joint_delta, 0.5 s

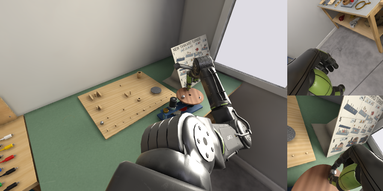R joints -44 37 88 93 39 -82 19, 31 -763 122, 0 0 -100, 18 -98 0, 4, tips 14 33 124, 16 59 125, 7 45 62, -10 43 56, -22 42 51. L joints -47 59 93 131 68 -109 41, 221 532 284, 1 1 -100, -71 -71 -1, 41, tips 15 -19 124, 21 -75 125, 4 -75 125, -13 -75 121, -28 -76 109. Torso joints 463. Base. Head -70 40. Camera 47 -80 592, 26 -72 -64, -94 -34 0

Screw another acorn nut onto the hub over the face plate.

R515490469564479471551496t503516495i502484494m500500500r500500500l500500500 L500500500500500500500499t500500500i500500500r500500500l500500500 B500500500
